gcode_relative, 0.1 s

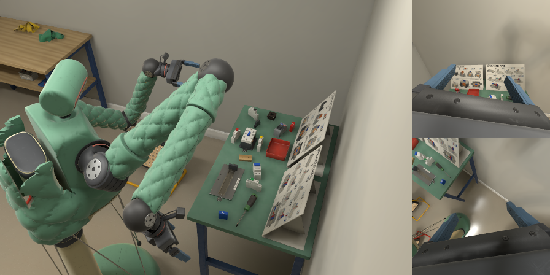R 103 -660 521, 41 -15 -90, -22 -97 6, 110. L 659 -18 543, 60 -79 -7, -77 -56 -31, 110. Base. Camera -185 -1197 1534, 44 57 -69, 78 -63 -3

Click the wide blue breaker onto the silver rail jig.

M100 (base) 16.3 27.7 -3.5
